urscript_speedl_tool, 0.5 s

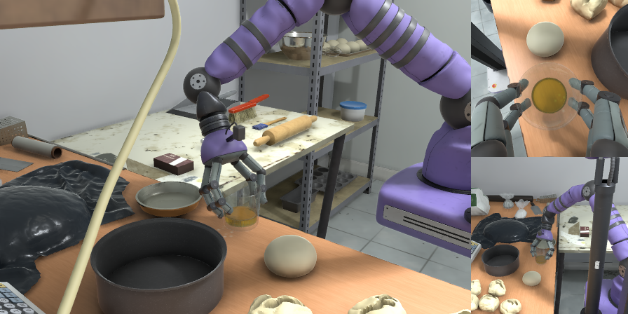R 14 405 832, 32 82 -47, -83 0 -56, 62, tips 18 -40 146, 18 38 146, -18 38 146, -18 -39 146. Camera 468, 0 35 94, 100 -1 0

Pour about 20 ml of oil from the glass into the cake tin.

speedl(in_tool([0.092, 0.098, -0.105, 0.02, -0.61, -0.14]), a=5)
rq_move(158)
set_thumb([0.000, 0.000, 0.000])
set_index([0.000, 0.000, 0.000])
set_middle([0.000, 0.000, 0.000])
set_ring([0.000, 0.000, 0.000])
